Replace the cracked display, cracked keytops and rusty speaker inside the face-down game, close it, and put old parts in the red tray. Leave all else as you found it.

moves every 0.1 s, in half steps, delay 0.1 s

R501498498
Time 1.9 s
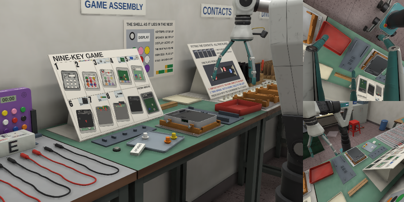C513 R586552586500600500434500425175t500404700i583548700m417548700e673493587

hold
hold
hold
R499496496
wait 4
R497498495502498501500
R487502488502488501500t500506500i495497500m505497500
R471508479503474503500t500512500i490494500m510494500
R448516465506452506500t500509503i488493504m512493504
R428522453510436509500t500500499i500500499m500500499
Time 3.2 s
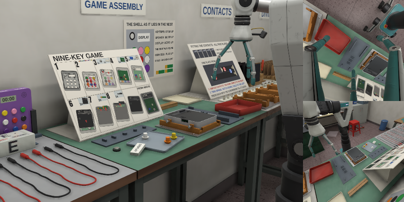C513 R584553585500600501438500421165t500411700i577544700m423544700e672492588

R417526443512424508500t500501499i500500499m500500499
R412528440514420508500t500514501i483491502m517491502
R412528440515420507500t500501500i500500499m500500499e418480529
R412528440517420507500t500506501i492496501m508496501e415480526
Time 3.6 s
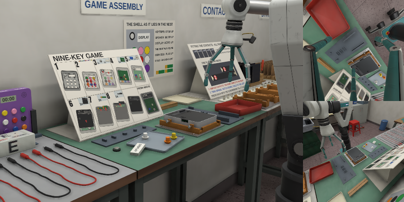C513 R571557577494600506474504404148t500419700i569540701m431540701e661490593

R414528440517420505500t500494498i509505497m491505497e410480523
R413528442520420504500
R413528442520420504500t500495499
R414528440522420503500
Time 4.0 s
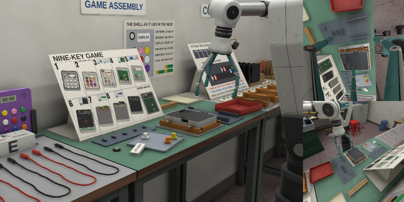C513 R556562568488599511520514403152t500417700i571541700m429541700e644485598

R414528440523424501500
R419526444523428501500e395488502
R434520455519442499500
R455514468515458500500
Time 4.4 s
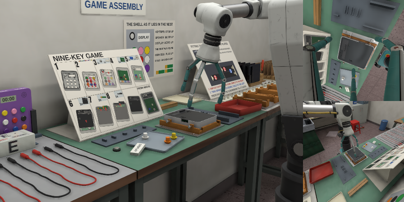C513 R539568558480596518563526427156t500415700i573542699m427542699e620483599

R477506480
hold
hold
hold
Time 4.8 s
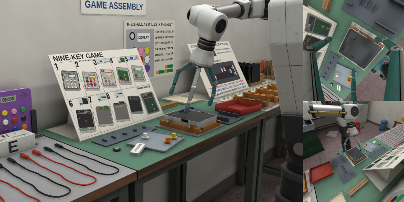C513 R535569556478596519572529438156t500415700i573542699m427542699e616482599

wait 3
R499496496
hold
hold
R499512496
R499526496500498500500
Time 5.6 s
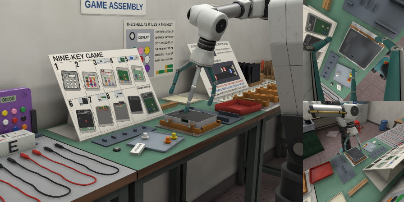C513 R535569555478596519572530438156t500415700i573542699m427542699e616482599

R499540496
R499542496
R499538496
R501530496
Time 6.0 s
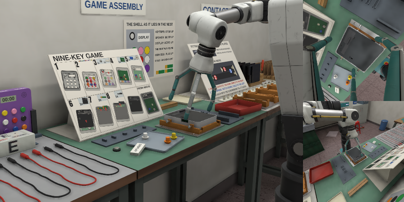C513 R534576555478596519573529438156t500415700i573542699m427542699e614486599

R501518496
R501508498
hold
Rt500503500i497498500m503498500
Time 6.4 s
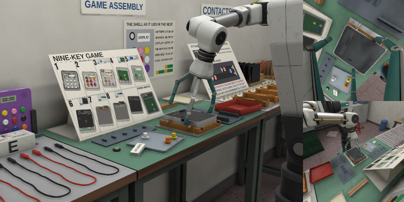C513 R534579555478596519573529438156t500415700i573542699m427542699e614488600

Rt500508500i492495500m508495500
Rt500512500i489493500m511493500
Rt500511500i489494500m511493500
Rt500512500i496498501m512494501
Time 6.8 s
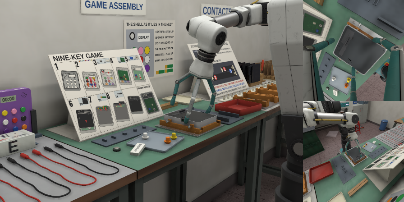C513 R534579555478596519573529438136t500426700i566537699m435537699e614488600

Rt500512500i499501501m501501501
Rt500512500
Rt500512500
Rt500501500i497499501m503499501
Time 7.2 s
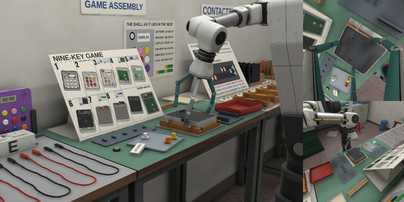C513 R534579555478596519573529438126t500442700i566537699m435537699e614488600

Rt500506500i484492502m516491502
Rt500520498i466481501m534481500
Rt500535494i447471495m553471494
Rt500529493i444471493m556471492
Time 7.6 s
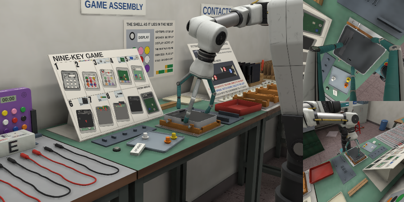C513 R535579555478596519573529438108t500461698i564532700m437531700e614488600

Rt500514496
Rt500502500m555477493
hold
Rt500499501
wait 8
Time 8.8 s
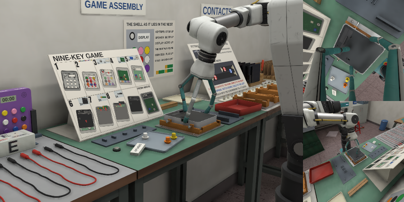C513 R536579554478596518573528438092t500480694i564527700m437526700e614488600

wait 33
R496494501
R501494496
R501486496
R499480498
R496474499
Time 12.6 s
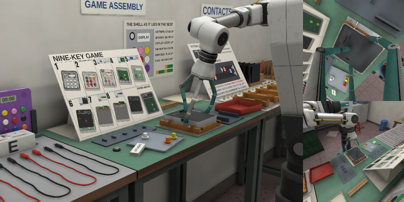C513 R536579554478596519573529438090t500480694i563524700m437523700e614488600

R496470499e511484499
R498476499505500504500t500514496i446479487m554480486e507484498
R498492499508500509500t500470506i495507502m504508502e508492500
R498496499512500514500t500455506i500513503m498514503
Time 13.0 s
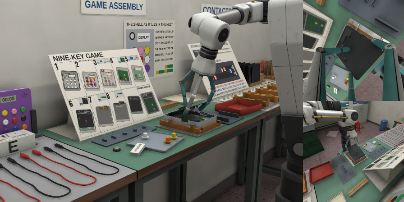C513 R536576554476595521572532439068t500477696i548513697m454512697e614485599

R499498498515500519500t500452503i505517503m493519503
R499498498t500481499i506517500m492518500
R499498498t500493499i510518499m490519499
R496500499t500493500i514517498m486518498
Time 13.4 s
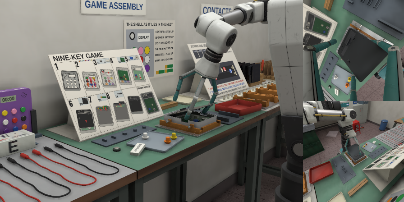C513 R535575555468591527569542441126t500431699i558538700m441539700e614486599

R496502501t500489500i513506499m488505499
R498504499t500492500m490501499
R499506502i512502499m497496500
R498504501i505499500m501497501
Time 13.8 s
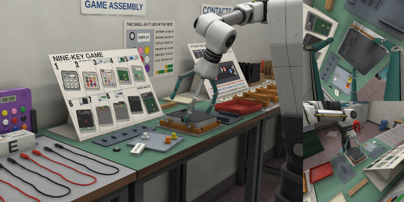C513 R534576555468591527569542441150t500421699i569543699m429543699e613486599

Ri499497501m502497501
R496502499i497497501
Rm501499500
R498500499
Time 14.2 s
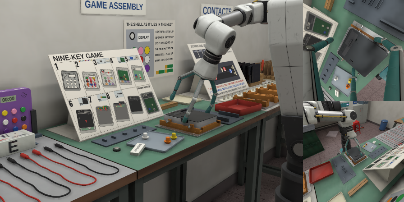C513 R534577556468591527569542441147t500421699i570541700m431540700e613486599

Ri499499500
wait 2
R501486498
R501474498
R498462499
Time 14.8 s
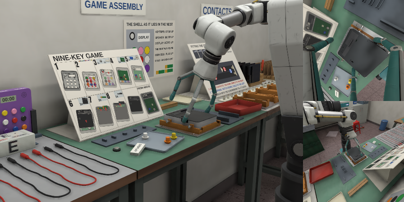C513 R534576556468591527569542441146t500421699i569540700m431540699e614486599

R498458499502498501500t500503500i498499500m503499500
R496468501504486495500t500509500i493496500m507496500
R498480499507474490500t500513500i490494500m511494500e509482497
R498490501509464484500t500513500i490494500m511494500e507484498
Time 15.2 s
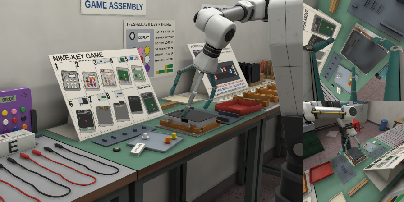C513 R533571556468591527571542443138t500425699i566538700m435538699e615484599

R498494501509460484500t500513500i490494500m511494500e506488495
R496498501509458484500t500513500i490494500m511494500
R496498501509458484500t500512500i490494500m511493500
R498498501509458484500t500512500i490494500m510493500
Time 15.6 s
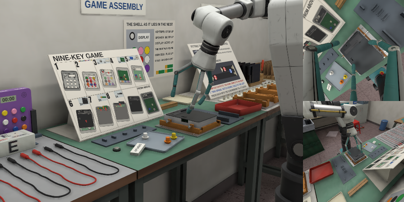C513 R533570557471592525585537462104t500443699i552530700m450530699e615481599

R498498499509458484500t500512494i490494500m510494499
R498498501508458486500t500512484i490494495m510494489
R498498501508458486500t500512474i490494485m510494480e508494500
R498498501507458485500t500512477i490494475m510494472
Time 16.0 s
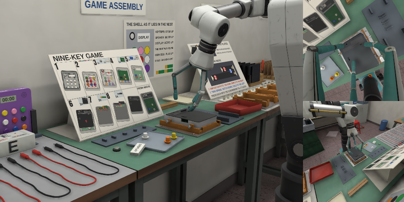C513 R533570557473594523594530486070t500461691i538522698m464521696e615480599

R496498501507458485500t500511486i490495475m509495480
R495498503507458485500t500510495i491495484m509495490
R495498503507458485500i492495494m508496498
R497498503507458485500t500505500i495497499m505498500e506496502
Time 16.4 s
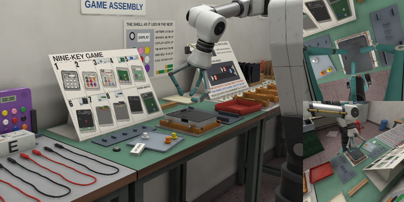C513 R532570558476595520597522511038t500477668i523514669m478513668e615479598

R497498503506458487500t500505500i496498500m504498500
R497500503506456487500i496498500m504498500
R498500501506456487500t500501500i499500500m501499500
R496500501504456487500t500504498i495497498m505497498
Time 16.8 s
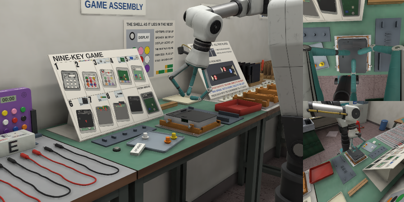C513 R532570559479596518593514535024t500483667i517510667m484509668e615478598

R496498501503458489500t500500501i498499500m501499500e502496499
R496498501503458489500t500499501
R497498503503456489500t500498501
R498500501503456489500
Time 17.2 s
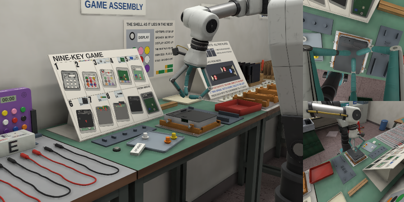C513 R531570559482597515580505560019t500484668i514508667m487508667e614478598

R497500503503456489500
R497498503503456489500
R498498501503456489500
R496500501503456490500
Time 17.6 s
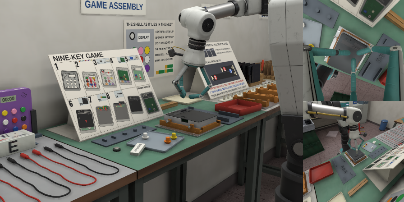C513 R531571560485598513564500576020t500484668i514508667m486508667e613478598

R495500503503456490500
R495498503501456490500
R498498501501456490500
R497498503500456492500e504502501
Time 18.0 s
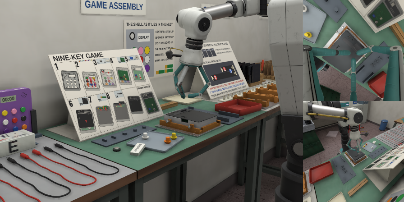C513 R531571560488599511542495590020t500484668i514508667m486508667e613479598

R498500501500456492500
R497500503500456492500
R495500503500456492500
R497500503500456492500
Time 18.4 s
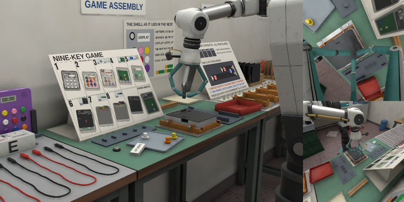C513 R530571561491599508518494598020t500484668i514508667m486508667e612479598

R498498501498454491500
R498498501498454491500
R496498501498454493500
R496500501498456493500
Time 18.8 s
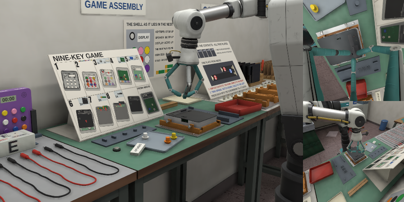C513 R530572562494600505488494599020t500484668i514508667m486508667e611481598

R497500503498456493500e499506502
R498500501498456493500
R498500501497456495500
R496500501497456495500
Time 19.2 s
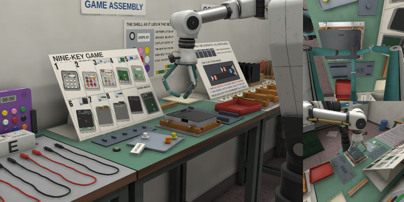C513 R529572562497600503465496594020t500484668i514508667m486508667e610481598

R498500501497454495500
R498500501497454495500
R498500501495456494500e496502499
R498502501495458494500
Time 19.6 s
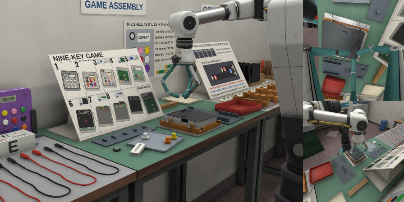C513 R529572563499600500442499581020t500484668i514508667m486508667e609483598

R496506501497462495500
R498518501499474498500
R498524501498486499500
R499518502
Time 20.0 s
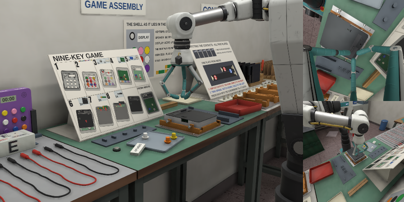C513 R529574563503600498425503566020t500484668i514508667m486508667e607484598

hold
hold
hold
hold
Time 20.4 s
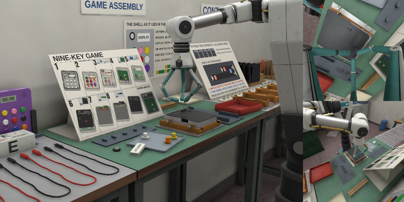C513 R529576564502600498424503565020t500484668i514508667m486508667e607485598

R502510494500502500500
R505522491501504498500
R505534489
R505536489502504501500
R504534493
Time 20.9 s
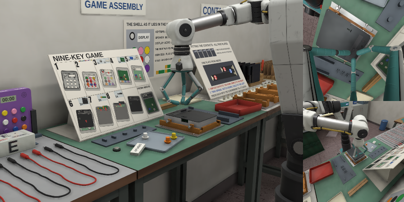C513 R529580563503600498425504566020t500484668i514508667m486508667e606487598

R504528495
R501520496
R499512498
R499506498
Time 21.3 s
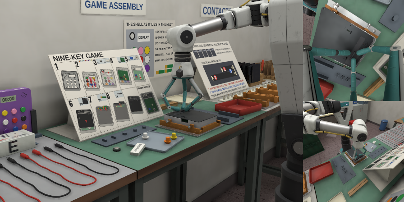C513 R530585562502600498426503567020t500484668i514508667m486508667e606489598

R501502498
hold
Rt500505500i496498500m504498500
hold
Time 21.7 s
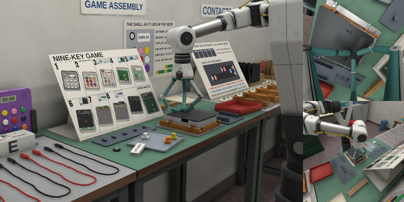C513 R529586562502600498426503567020t500484667i514508667m486508667e606489598

Rt500505500i496497500m504498500
Rt500505500i496497500m504497500
Rt500505500i501500500
Rt500500499i501500500m504497500
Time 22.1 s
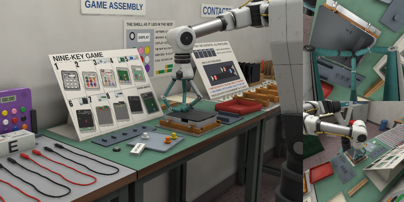C513 R530586562502600498426503567011t500489668i510507668m490507668e606489598

Rt500499499m505496499
hold
Ri499499499m500499499
Rt500505497i495497497m504497497
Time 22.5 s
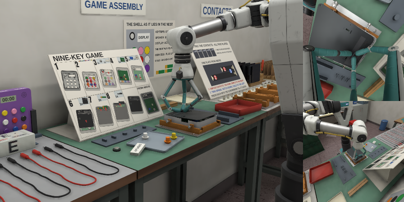C513 R530586563502600498426503567011t500488667i512507668m492505668e606489598

Rt500509495i491495495m507495495
Rt500511494i490494494m510493494
Ri493494496
Rm506492496
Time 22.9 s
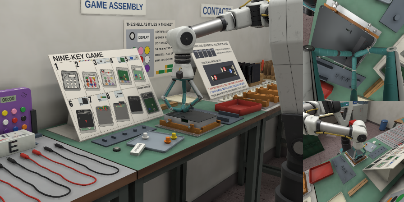C513 R530586562502600498426503567006t500489667i506506665m495506666e606489598

Ri496493497
Rm505491495
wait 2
R499488498
R501476498m504490496
R500460500t500511494i497493498
R503452509
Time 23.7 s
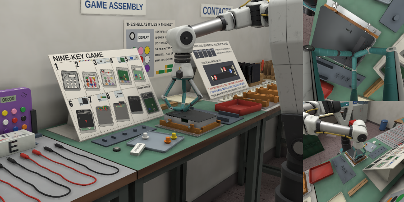C513 R530584562502600498426503567005t500488667i506505665m495505666e607488598

R508450536501500502500
R515456567503500503500
R521468596505498506500e569490508
R527482613506498506500t500512493i498493498m503490496
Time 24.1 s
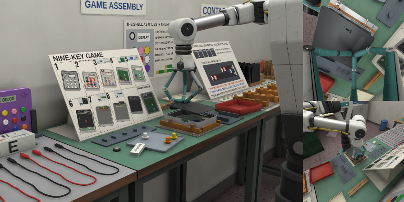C513 R531577568501600499426502567005t500488667i506505666m495505666e611486599

R528492621508498507500
R527496623508498507500
R528502621508498507500
R527510619506498506500t500512492i499493499
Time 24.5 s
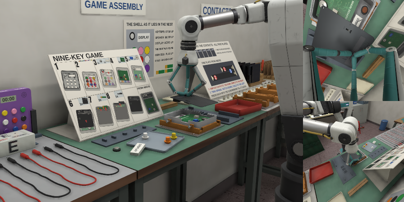C513 R535575590497600503425496566005t500488668i506505666m495505666e625487600

R523524603506498506500e544520501
R519536581e523518501
R514540550
R506534527t500513491i500493499m502490496
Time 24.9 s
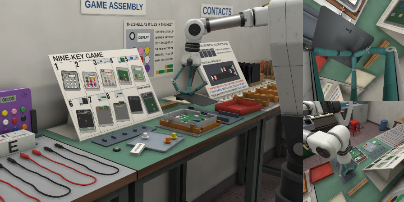C513 R538579606494600505424492565005t500488667i506505666m495505666e630489600

hold
R501506502
hold
hold
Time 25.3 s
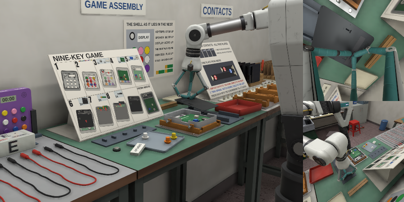C513 R539584610494600506424491565005t500488667i506505666m495505666e631491600

hold
R499506498
R500516500502502501500
R500524500
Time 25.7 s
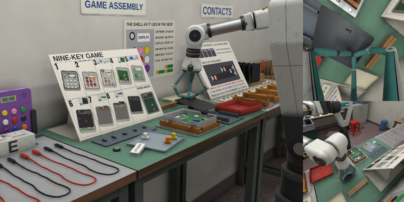C513 R539585610494600506425491565005t500488667i506505666m495504666e631491600

R500526500
R501522498
R501516498t500511493i500496500m502494498
Rt500504498i500498500m501498499
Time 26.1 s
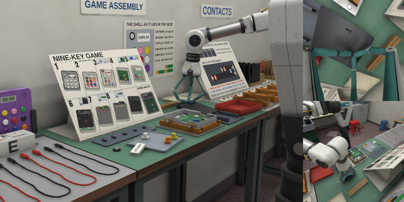C513 R539589611494600507425491566005t500488667i506505666m495505666e630493600

Rt500499500i501500500m499500500
Rt500498500i501501500m499501500
Rt500497500i502501500m498501500
Rt500497500i503502500m497502500
R499498496t500495500i507504501m493504501
